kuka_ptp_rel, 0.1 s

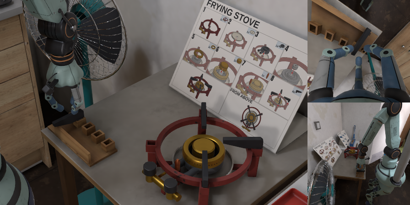R joints -33 9 140 -8 25 -65, 246 169 87, 0 1 -100, -27 96 1, 30, tips 0 -23 146, 20 11 147, -20 12 146. Torso joints 287. Base. Camera 4 -892 909, 34 72 -61, 90 -43 -1

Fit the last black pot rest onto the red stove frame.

PTP_REL {A1 0.12, A2 1.44, A3 0.03, A4 -0.48, A5 -1.45, A6 0.40}
GRIP(30.2)
